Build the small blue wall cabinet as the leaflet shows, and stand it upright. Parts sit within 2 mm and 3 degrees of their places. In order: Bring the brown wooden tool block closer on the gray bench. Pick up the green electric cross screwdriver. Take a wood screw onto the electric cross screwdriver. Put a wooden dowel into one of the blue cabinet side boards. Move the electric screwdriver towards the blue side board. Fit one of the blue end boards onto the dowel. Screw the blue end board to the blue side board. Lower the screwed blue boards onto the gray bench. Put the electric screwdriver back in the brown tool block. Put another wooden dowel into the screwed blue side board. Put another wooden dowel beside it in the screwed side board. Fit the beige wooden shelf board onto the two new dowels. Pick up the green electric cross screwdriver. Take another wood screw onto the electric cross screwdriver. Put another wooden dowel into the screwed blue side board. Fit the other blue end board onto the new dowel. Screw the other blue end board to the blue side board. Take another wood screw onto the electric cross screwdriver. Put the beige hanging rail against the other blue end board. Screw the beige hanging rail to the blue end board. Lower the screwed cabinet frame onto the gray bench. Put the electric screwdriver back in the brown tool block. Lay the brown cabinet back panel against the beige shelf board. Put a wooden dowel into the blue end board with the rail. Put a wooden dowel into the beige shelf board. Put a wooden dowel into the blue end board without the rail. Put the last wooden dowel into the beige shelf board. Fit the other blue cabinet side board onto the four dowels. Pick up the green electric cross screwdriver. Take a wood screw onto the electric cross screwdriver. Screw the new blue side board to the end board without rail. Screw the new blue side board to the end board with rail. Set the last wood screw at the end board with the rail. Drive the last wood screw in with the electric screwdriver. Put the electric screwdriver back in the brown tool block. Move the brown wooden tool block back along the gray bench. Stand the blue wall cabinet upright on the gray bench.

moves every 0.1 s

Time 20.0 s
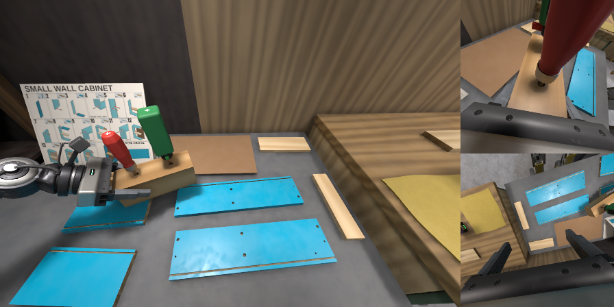C544 R551497307500600500400500500110e593470255 L447588313578554532539499408070e370534236 E500544

L546502520501513500500e514476573
L546503523501513500500e520496566
L547501525501512498500e524508559
L547501525501511498500
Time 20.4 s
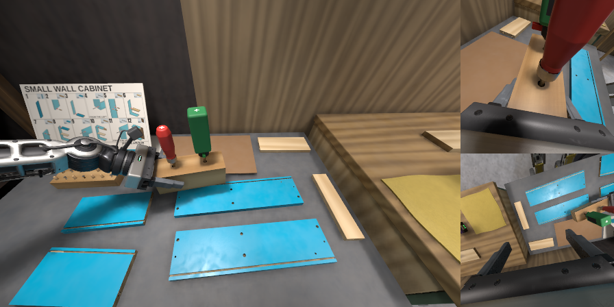C544 R551497307500600500400500500110e592470255 L468590322582555516519499402070e378527266 E500544

L547501524501509498500
L548501524501507498500
L548502523501506498500
L548502522501505498500
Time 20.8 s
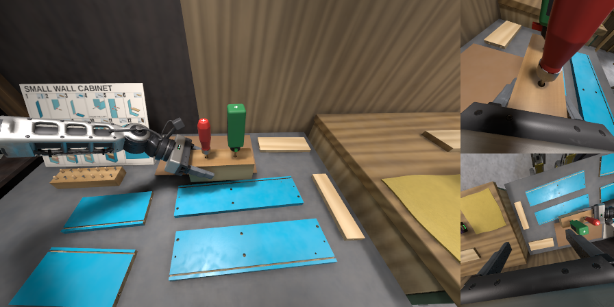C544 R551497307500600500400500500110e592470255 L489592331583555505507499400070e393530286 E500544

L549501521501504498500
L550501520e543510529
L550501519501501498500e543508524
L550502518e545511521
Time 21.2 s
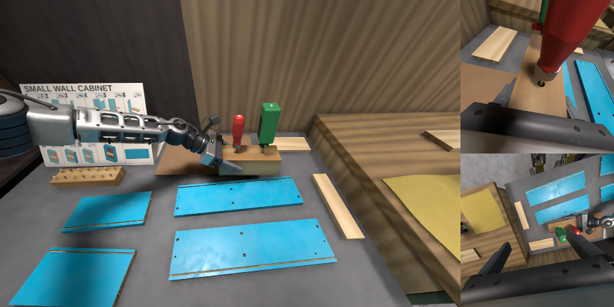C544 R551497307500600500400500500110e592470255 L511595338583556501501499400070e412533299 E500544

Re500500500 L550501518501500497500e547514517
L550502518
L550501519
L551501518
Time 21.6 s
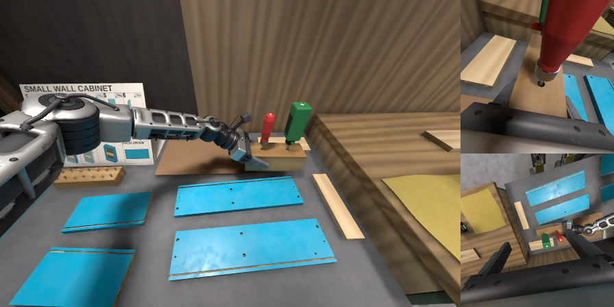C544 R551497307500600500400500500110e592470255 L533597345583555500501499400070e434538306 E500544

L550501517
L542505515
L532509513
L517514510
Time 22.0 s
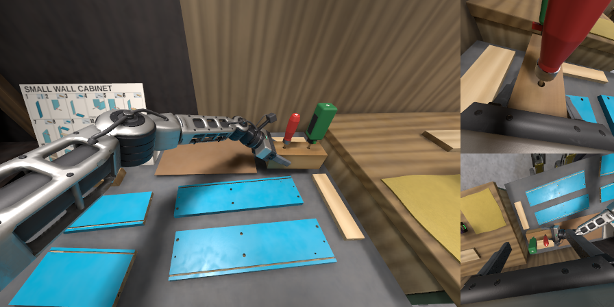C544 R551497307500600500400500500110e592470255 L550600349584555500500499400070e456545304 E500544

L505516506
L498514504
L497509503501499498500
L499505501
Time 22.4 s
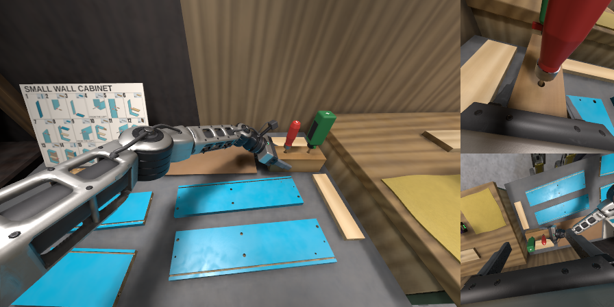C544 R551497307500600500400500500110e592470254 L554608351584555501502500400070e461551302 E500544

L499503500
hold
L499502501498500500540
hold
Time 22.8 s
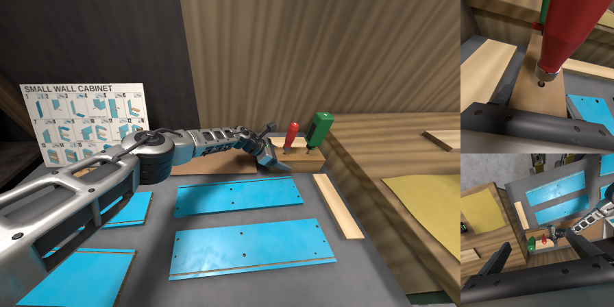C544 R551497307500600500400500500110e592470255 L554608352585553501502499400088e462553302 E500544

hold
hold
hold
hold
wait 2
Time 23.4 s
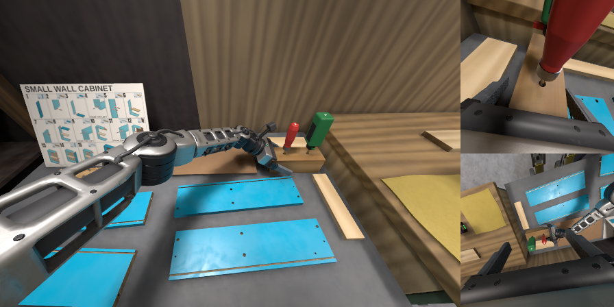C544 R551497307500600500400500500110e592470255 L554609352584554500502498400110e462553301 E500544

hold
L500501500
hold
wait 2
L494493500
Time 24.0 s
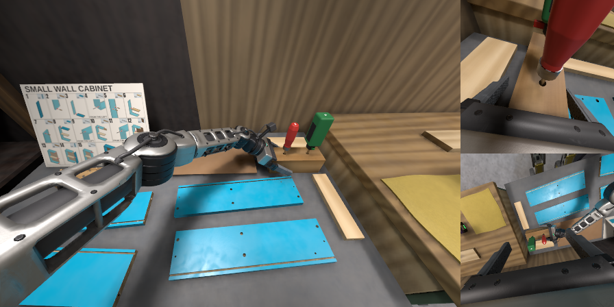C544 R551497307500600500400500500110e592470255 L553609352584554500502498400110e462553301 E500544

L487486500
L478478500
L474472499e463472510
L471468500
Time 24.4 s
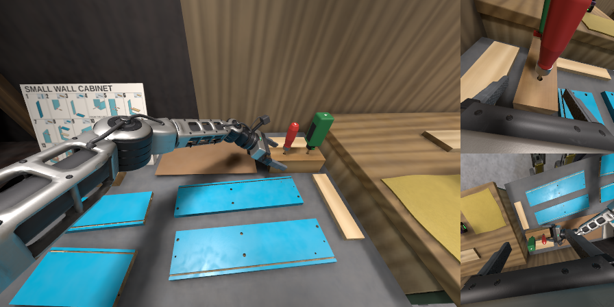C544 R551497307500600500400500500110e592470255 L545601351584554501502499400110e449545305 E500544

L472466500
L479460500
L487455500
L494459499
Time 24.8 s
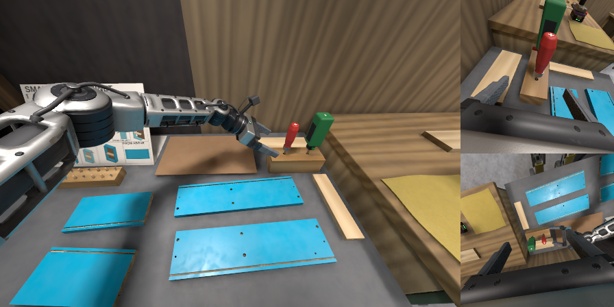C544 R551497307500600500400500500110e593470255 L536584352584554501502499400110e437532306 E500544

L498469499
L500483500
hold
hold
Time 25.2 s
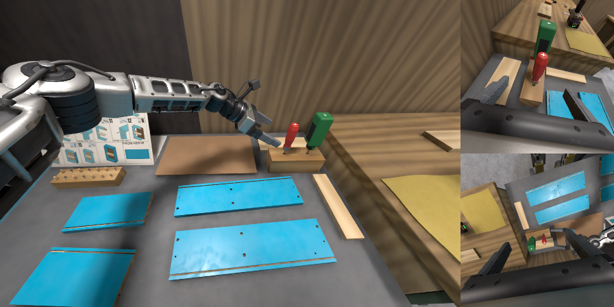C544 R551497307500600500400500500110e592470255 L535575352584554501502499400110e436526306 E500544

L500500500500500499460
hold
L500500500500500500500
hold
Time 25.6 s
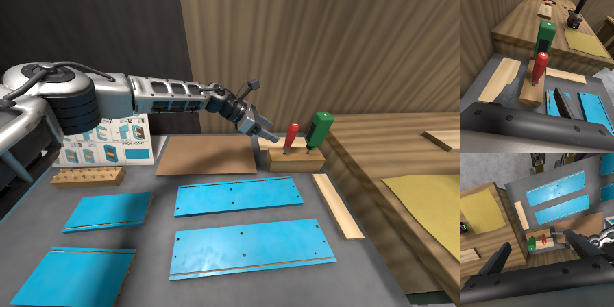C544 R551497307500600500400500500110e592470255 L536575351585553501502498400070e436526306 E500544

hold
hold
B498500503
B493500513
B487500528
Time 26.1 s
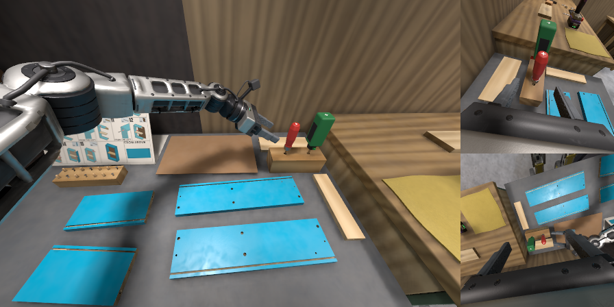C544 R551497307500600500400500500110e592470254 L536576351584554500502498400070e436526306 E500544

B480499543
R498499500 L498500500 B475499554
B471498563
B468498570
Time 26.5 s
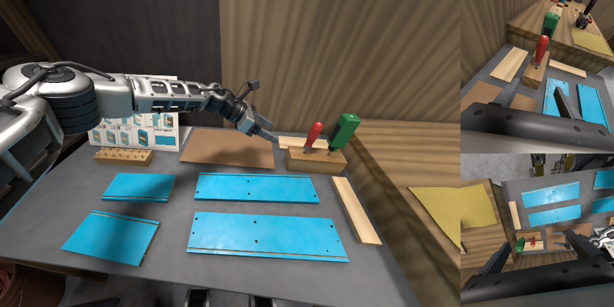C544 R551497307500600500400500500110e592470255 L535576352584554501502498400070e436526306 E500544

B466498573
L500499499 B466498573
B468498570
B471498564
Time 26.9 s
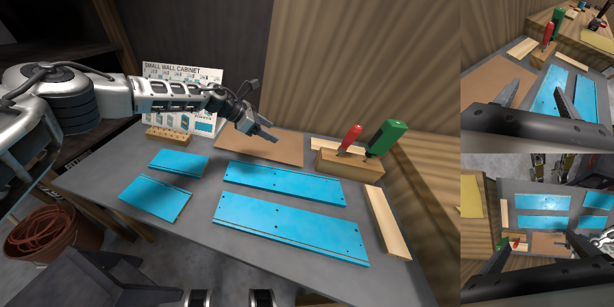C544 R551497307500600500400500500110e591470256 L535575352585553501502498400070e433526303 E500544

B475498554
B480499542
R501501500 B487500529
L501501500 B494500514
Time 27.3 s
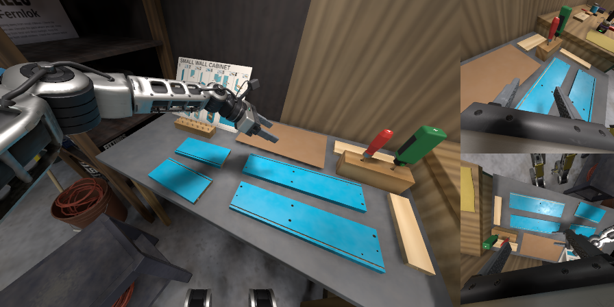C544 R551497307500600500400500500110e592470255 L535575352585553501502499400070e435526306 E500544

R501500501 L502501501 B499500501
R502500500 B500500492
B500500485
B500500477
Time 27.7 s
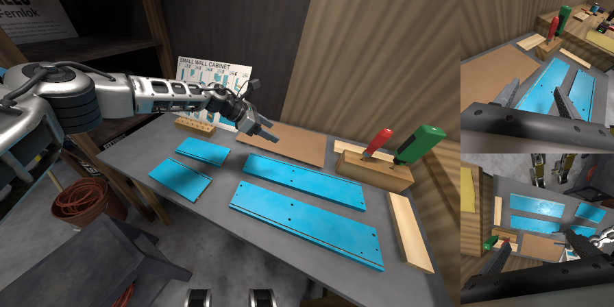C544 R551497307500600500400500500110e593470254 L536576351584554501502498400070e436526306 E500544

L501500499 B500500470
B500500464
R501500500 B500500457
B500500450
